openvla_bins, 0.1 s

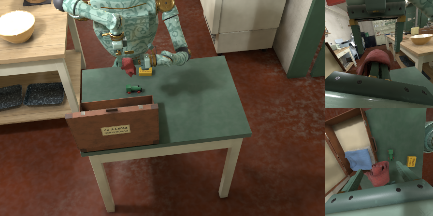R -217 -253 1832, 3 74 67, -11 -67 74, 94. L -186 -234 1852, -99 11 -6, -10 -43 90, 4. Base. Camera 1542, -2 -64 -77

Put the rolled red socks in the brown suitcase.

129 132 131 128 128 128 206 128 128 128 128 128 128 0 128 128 128
